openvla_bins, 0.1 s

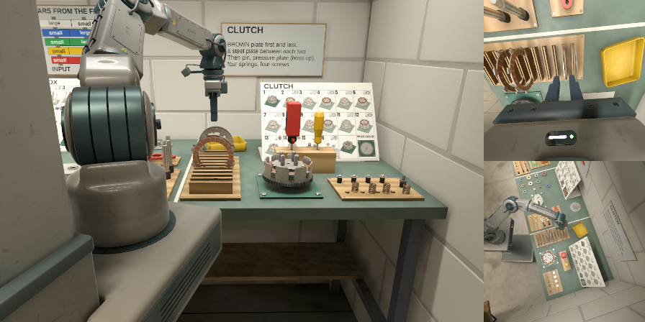R -91 -146 1121, 0 95 31, -3 -31 95, 18. Base. Camera 1155, 1 -95 -31

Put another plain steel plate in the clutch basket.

128 136 131 128 128 130 42 128 128 128
